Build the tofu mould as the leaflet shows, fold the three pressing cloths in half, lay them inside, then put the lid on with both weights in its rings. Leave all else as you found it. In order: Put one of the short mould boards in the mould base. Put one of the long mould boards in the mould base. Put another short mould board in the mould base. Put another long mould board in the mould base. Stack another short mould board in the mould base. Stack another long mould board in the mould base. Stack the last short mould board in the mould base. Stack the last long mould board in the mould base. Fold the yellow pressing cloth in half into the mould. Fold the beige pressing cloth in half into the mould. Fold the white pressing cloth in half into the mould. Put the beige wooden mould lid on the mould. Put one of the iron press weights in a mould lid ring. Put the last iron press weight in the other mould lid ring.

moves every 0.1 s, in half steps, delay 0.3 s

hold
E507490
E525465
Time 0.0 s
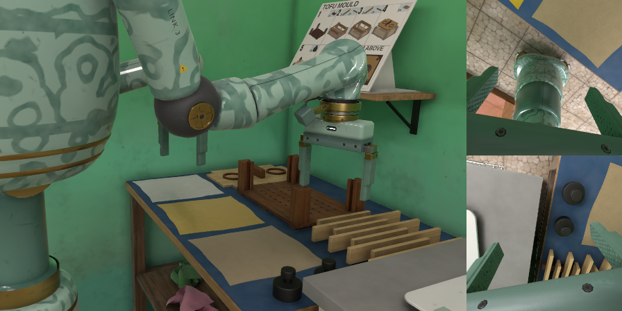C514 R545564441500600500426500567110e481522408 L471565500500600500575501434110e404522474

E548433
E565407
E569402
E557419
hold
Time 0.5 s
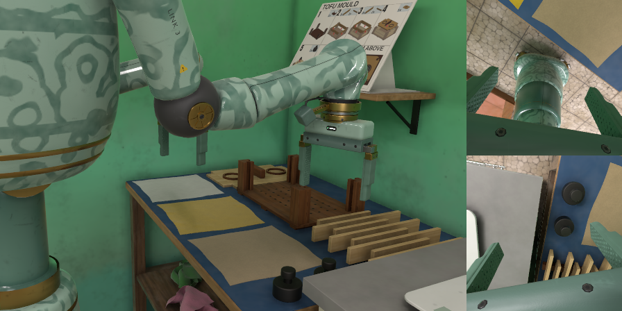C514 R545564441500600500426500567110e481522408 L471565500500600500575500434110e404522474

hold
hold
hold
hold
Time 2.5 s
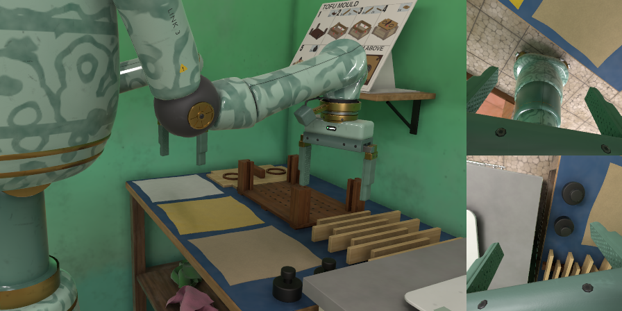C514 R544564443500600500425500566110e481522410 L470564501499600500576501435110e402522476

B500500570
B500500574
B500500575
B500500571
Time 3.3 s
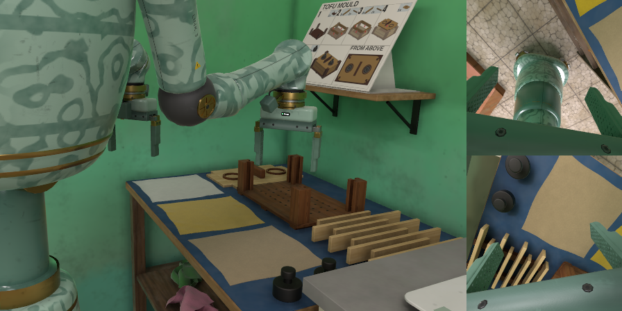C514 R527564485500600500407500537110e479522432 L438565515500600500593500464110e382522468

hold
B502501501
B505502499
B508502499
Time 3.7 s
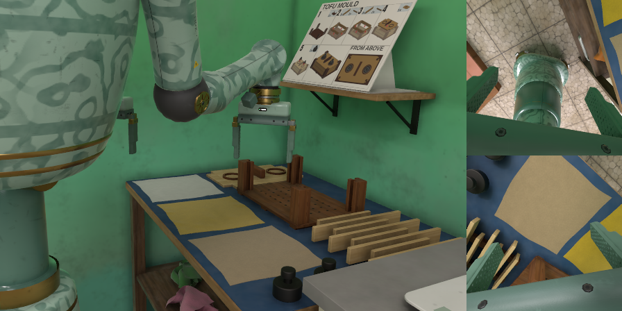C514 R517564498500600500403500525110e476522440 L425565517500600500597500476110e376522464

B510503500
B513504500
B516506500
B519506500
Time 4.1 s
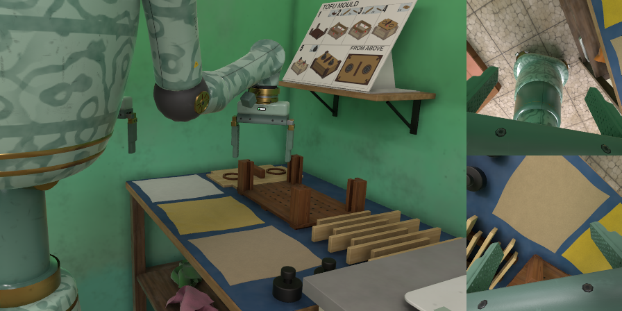C514 R517564500500600500403500525110e476522442 L425564518500600500597500476110e376522466

B521507500
B523508500
B525509500
B527509500
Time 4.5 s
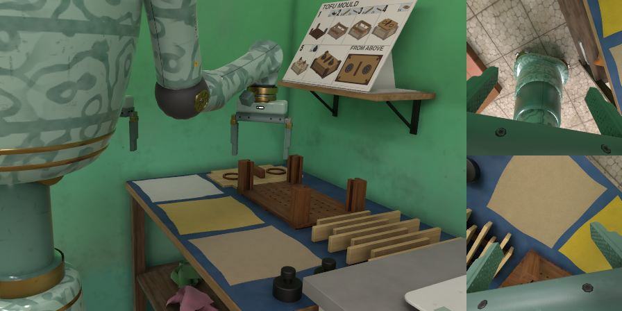C514 R517564507500600500403500525110e476522448 L424564525499600500597501476110e375522473

B529509500
B531510500
B531510500
B532510500
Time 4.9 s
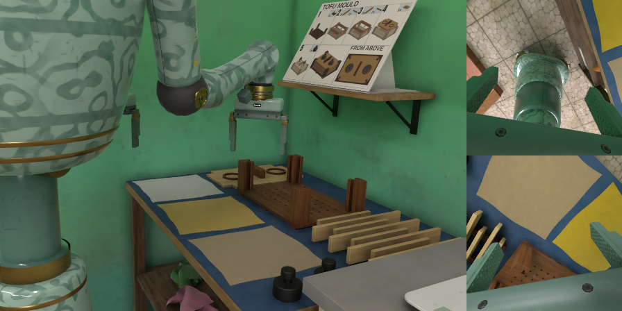C514 R516564519500600500403500525110e475522462 L423564537500600500597500476110e374522487

B533511500
B533511500
B533511500
B532510501
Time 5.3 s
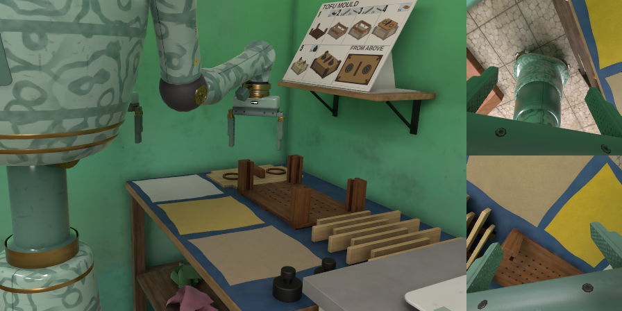C514 R515564531500600500403500525110e474522472 L423565550500600500597500476110e374522497

B532511501
B531510500
B530510499
B529509500
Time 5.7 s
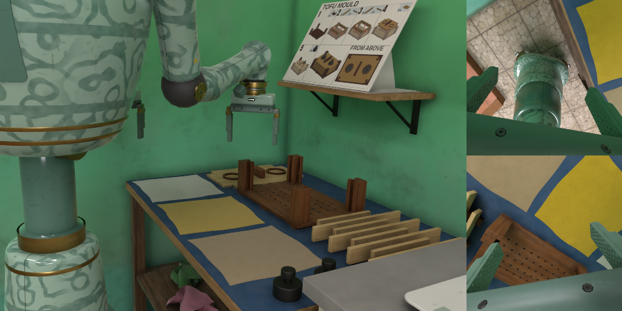C514 R514564546500600500403500525110e473522487 L421565564500600500597500476110e373522511

B527509500
B525508500
B523508500
B522507500
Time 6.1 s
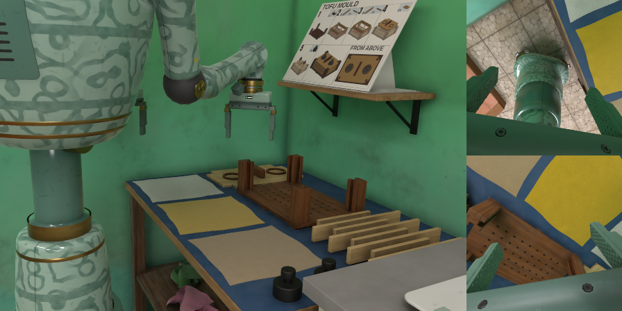C514 R513564560500600500403500525110e472522503 L420565579500600500597500476110e371522527

B519506500
B516505500
B513505500
B511504500
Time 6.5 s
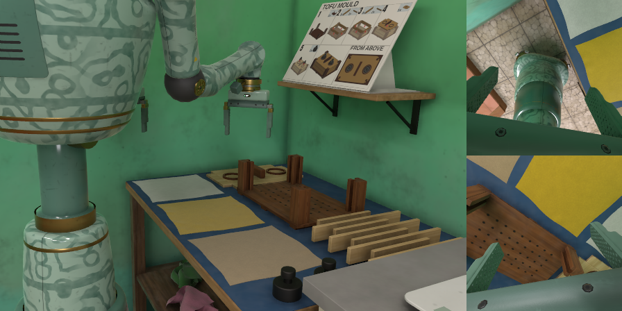C514 R512564570500600500403500525110e471522513 L420565589500600500597500476110e371522537

B508503500
B505501500
hold
hold
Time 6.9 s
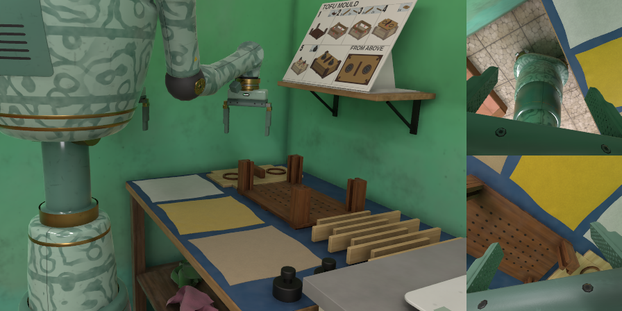C514 R512564575500600500403500525110e471522517 L419565594499600500597500476110e370522541

hold
hold
hold
hold
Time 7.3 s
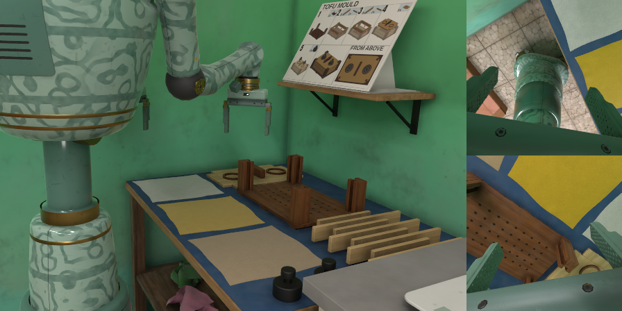C514 R512564577500600500403500525110e471522518 L420565595499600500597500476110e370522542

hold
hold
E497501
E480508
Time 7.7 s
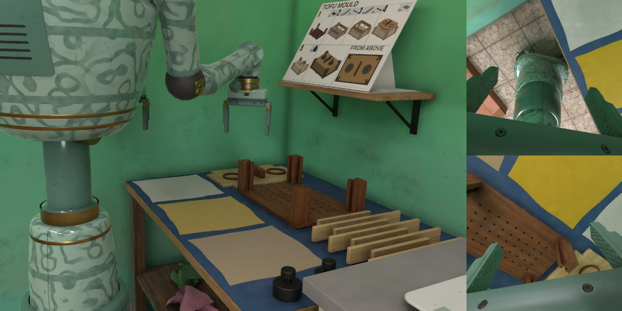C514 R512564577500600500403500525110e471522518 L419565595500600500597500476110e370522542

E450522
E415537
E385551
E368558
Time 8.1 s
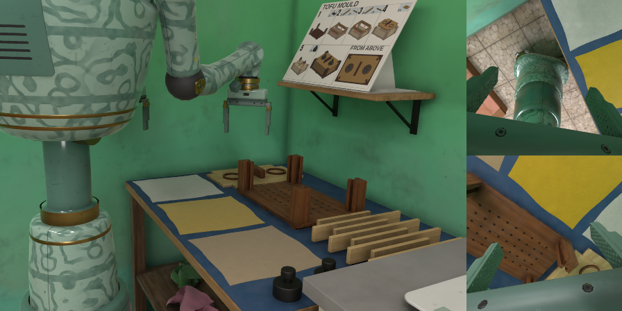C514 R512564577500600500403500525110e471522518 L419565595500600500597500476110e370522542

E367559
E383552
E413538
hold
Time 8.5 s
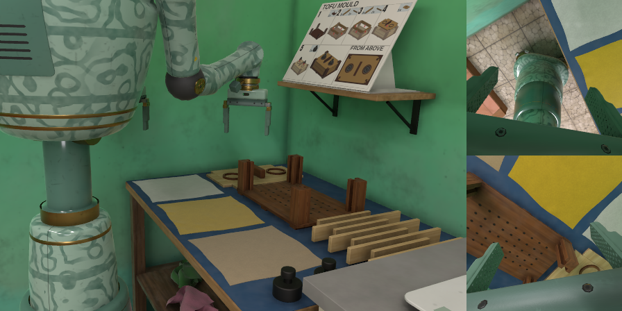C514 R512564577500600500403500525110e471522518 L419564595499600500597500476110e370522542

hold
hold
hold
hold
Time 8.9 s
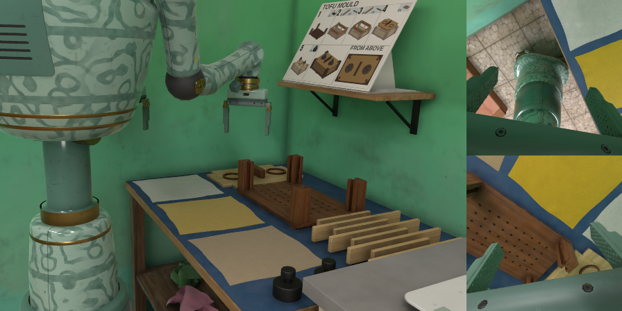C514 R512564577500600500403500525110e471522518 L419564595499600500597500476110e370522542

hold
hold
L484500493
L467500485
L446498477
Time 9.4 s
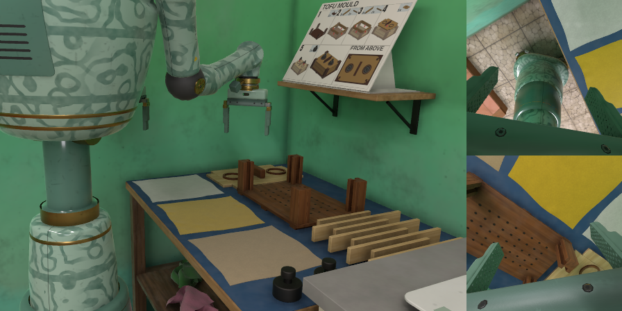C514 R512564577500600500403500525110e471522518 L419564595500600500597500476110e370522542

L431498471
L424500467
L424500467
L424500467
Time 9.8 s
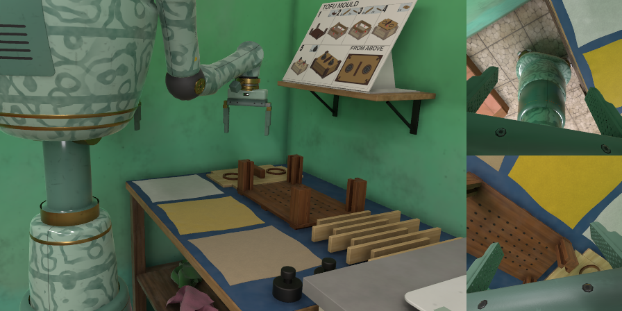C514 R512564577500600500403500525110e471522518 L412564592500600500597500476110e367524538

L426500468e450512459
L439500473
L456500481
L476500490
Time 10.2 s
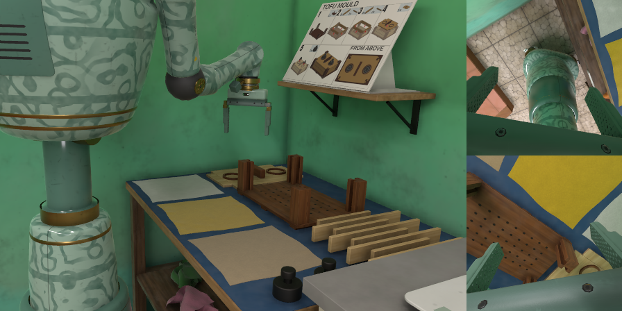C514 R512564577500600500403500525110e471522518 L394564584500600500597500476110e354529526

hold
hold
hold
hold
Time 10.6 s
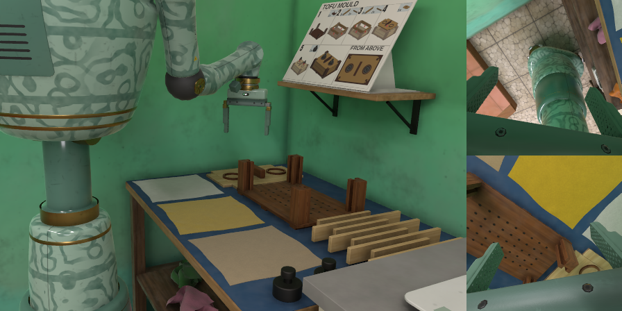C514 R512564577500600500403500525110e471522518 L388564582500600500597500476110e350530523

R504500498499498497500 L498500499
R512500491497496493500
R526500483491492488500
R543498474484488479500
R557496467480484472500
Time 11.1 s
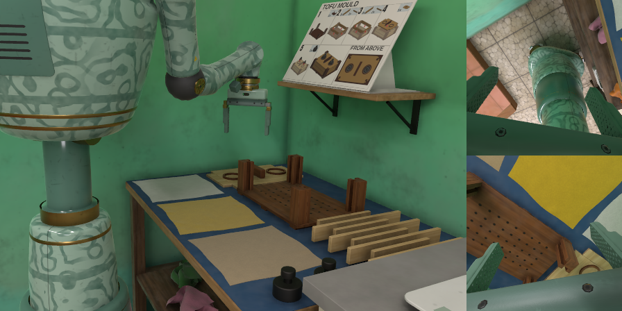C514 R512564577500600500403500524110e471522518 L388564582500600500597500476110e350530523

R571490459474478466500
R584482452468474460500
R596470448460472453500
R604456443452470448500e545502475
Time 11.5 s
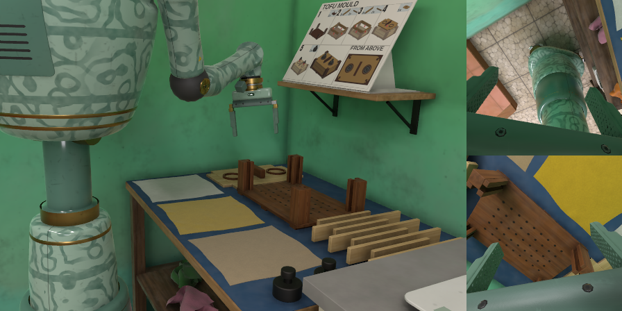C514 R522564571517598488403519513110e476523515 L388564582500600500597500476110e350530522

R609438442442466445500e552502471
R609416442435466441500e557500467
R603394448427466435500e556498464
R591376456418470430500e560492461
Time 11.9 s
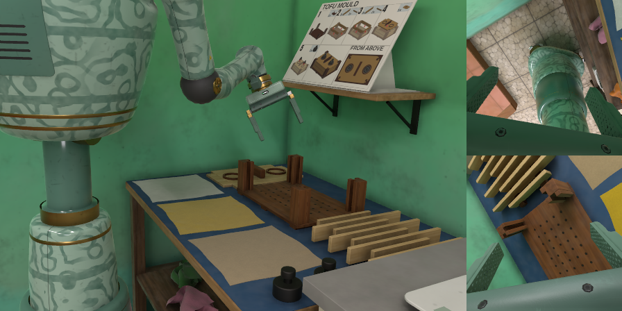C514 R540558561548583471412546488110e482523512 L388564582500600500597500476110e350530523

R571360470410474425500e564488459
R545348487404478422500e566484456
R514348504399484416500e566480451
R480356518397490411500e567474449
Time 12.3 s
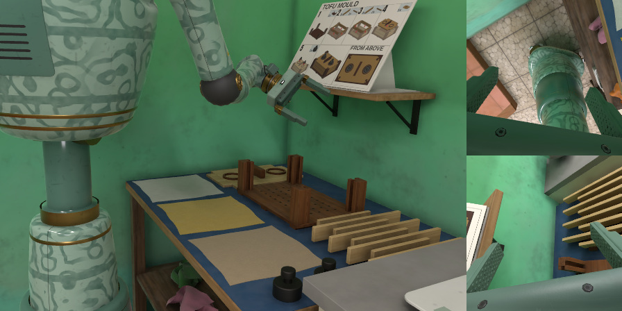C514 R563533549587523456451558435110e497522503 L388564582500600500597500476110e350530522

R444376532398496402500e568468448
R408406541403502393500e568462448
R380442541411504387500e569456450
R361480531423502380500e568446452
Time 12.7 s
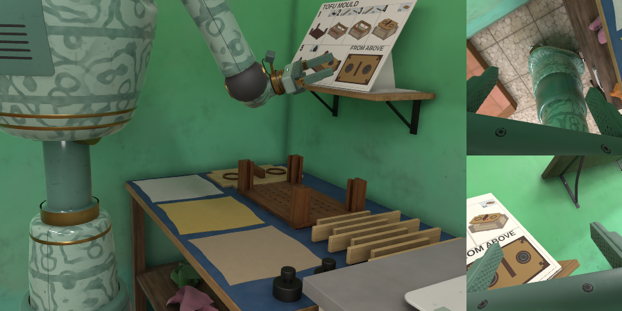C514 R564503551580444477483515403110e511517492 L388564582500600500597500476110e350529523

R350510513438494374500e568436457
R346532492454484370500e568426464
R355544470472472371500e567416473
R370546448487460373500e563406480
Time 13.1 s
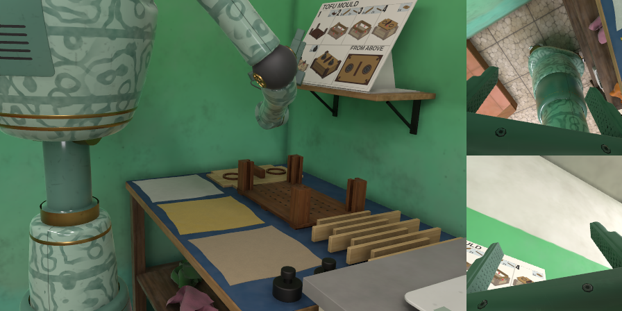C514 R539493559512404526472471408110e525506482 L388564582500600500597500476110e350530523

R395542430495450376500e560394485
R424538420502444380500e554386488
R458538414506444380500
R495540418509448380500
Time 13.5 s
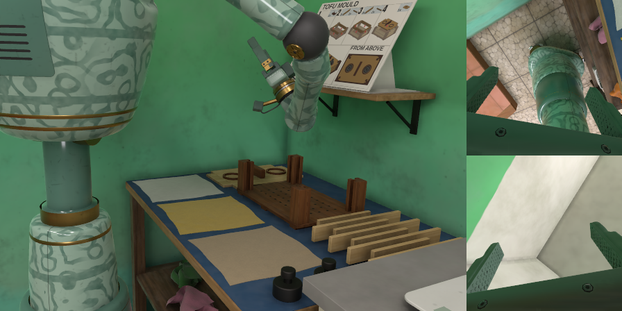C514 R510502552430439536468482407110e538487477 L388564582500600500597500476110e350530523

R532540426512456382500
R566536437515462385500
R591526445518468392500
R607510457519474397500e490406447
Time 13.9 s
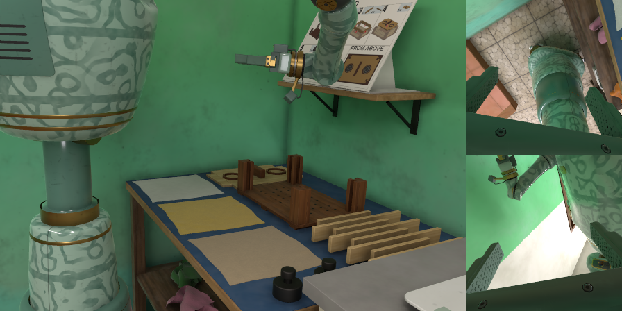C514 R504511536401516502498500400110e545463472 L388565582500600500597500476110e350530523

R614494468522478404500e481418442
R616478478523482411500e475430441
R610466484522484420500e471436443
R599456489522484427500e469448447
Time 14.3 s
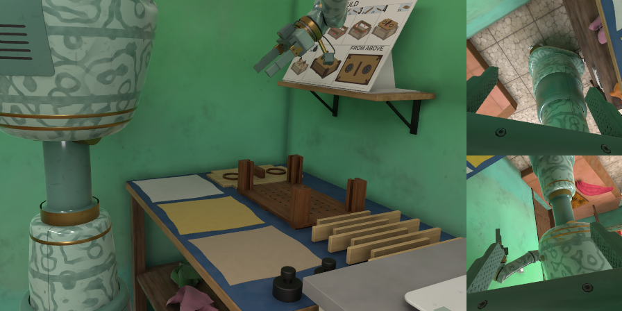C514 R523515525440580492521505402110e543443462 L388565582500600500597500476110e350530523

R587448491520486435500e467456450
R572448492518488443500e468466456 L500500500
R559448495514490453500e472476460
R546452497514492462500
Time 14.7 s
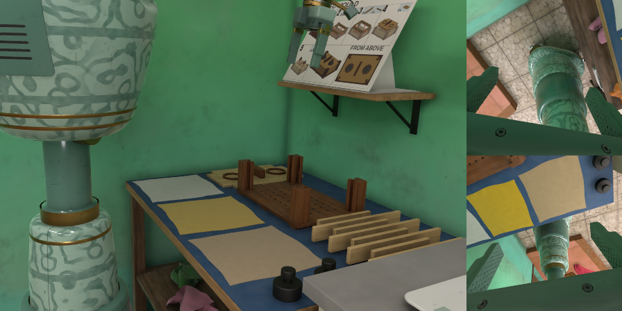C514 R545507522493600502534504406110e537432451 L388564582500600500597500476110e350530523

R536460498511494469500
R524470498507494476500
R514478499505496484500
R507488500502498492500
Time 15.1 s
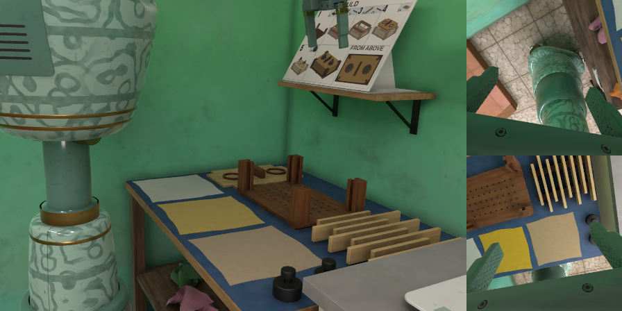C514 R556498520522597512541502409110e533428445 L388564582500600500597500476110e350530523

hold
hold
hold
R498502499 L500502500
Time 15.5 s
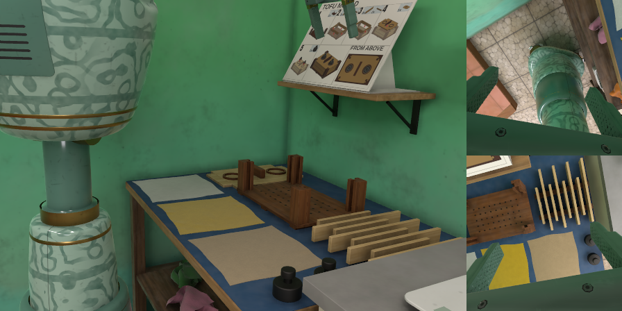C514 R560493520533593516544500410110e530426442 L388564582500600500597500476110e350530523

R498508499e498506499 L500508500e500510500
R500516500e497512501 L498516499e500518500
R500524500e496518502 L498526499e503528499
R500530500e496522502 L500532500e503534499
R498538499e496530502 L500540500e502540501
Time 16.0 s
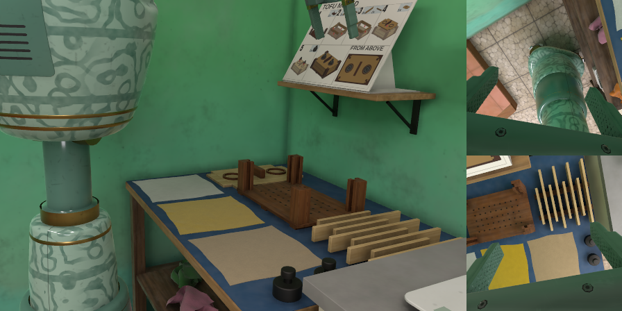C514 R560494520533593516544500410110e530427442 L388566582500600500597500476110e350531523

R498546499e498534503 L500544500e499542502
R500552500e500536504 L500552500e493542503
R500552500e500536504 L500552500e492542502
R500546500e498536503 L500546500e497542501
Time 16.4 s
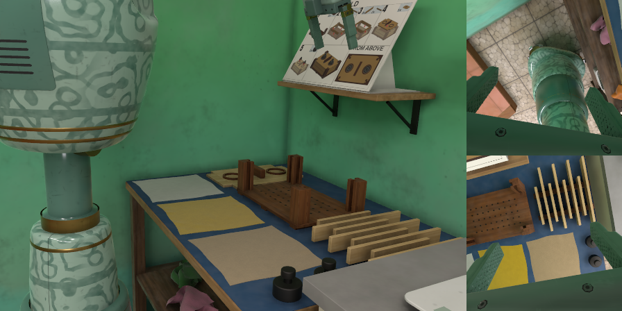C514 R560500520534593516544500410110e529431443 L388572582500600500597500476110e350537523

R498542499e496536502 L498540499e500542500
R500540500e496536502 L498540499e500544500
R500542500e496538502 L498542499e502544501
R500542500e496538502 L500544500e502544501
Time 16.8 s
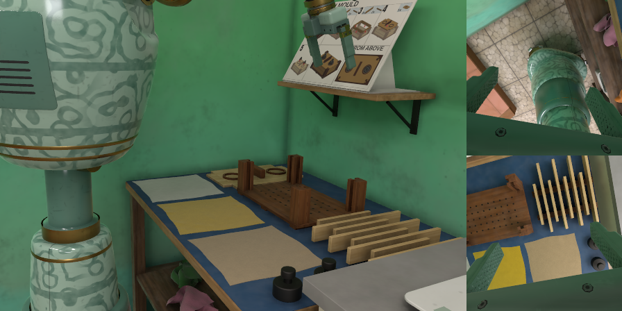C514 R560511520533593516544500410110e529438443 L388583582499600500597501476110e349546523

R500544500e498538503 L500546500e502544501
R500542500e496538502 L500544500e502544501
R500544500e496538502 L500544500e502544501
R498542499e496536502 L500542500e502544501
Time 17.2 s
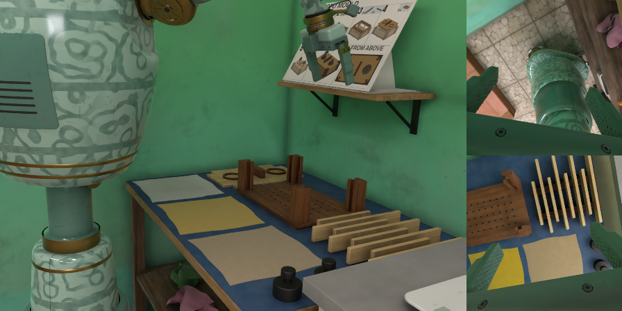C514 R560521520534593516544500410110e529448444 L388593581500600500597500476110e349557523

R498540499e496536502 L500540500e502544501
R500538500e496536502 L498540499e502544501
R500544500e497538505 L498544499e499544502
R500544500e497538505 L500544500e501544503
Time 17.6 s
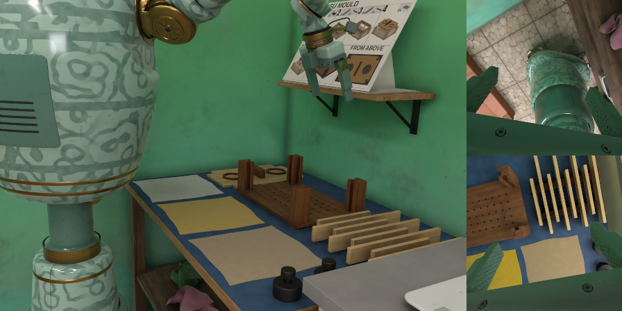C514 R560529520533593516544500410110e528454445 L388601582499600500597500476110e349564523

R500542500e495536504 L500542500e503544502
R500542500e495536504 L500542500e502544501
R498542499e495536504 L499544497e502544501
R498544499e497538505 L500544500e499544502
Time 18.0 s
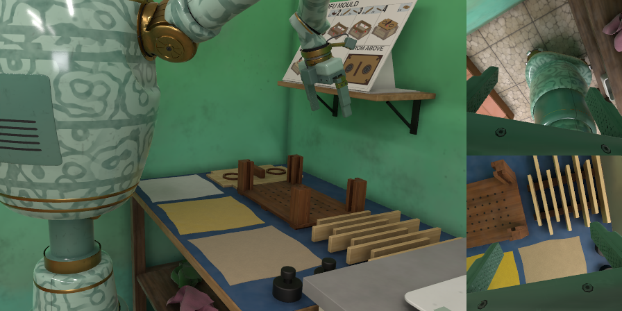C514 R560538520534593516544500410110e527462445 L388610582500600500597500476110e348573523

R500542500e497536505 L500542500e501544503
R500542500e496536507 L500542500e501544503
R500540500e492534505 L500540500e504544500
R498540499e494536506 L498542499e503544502
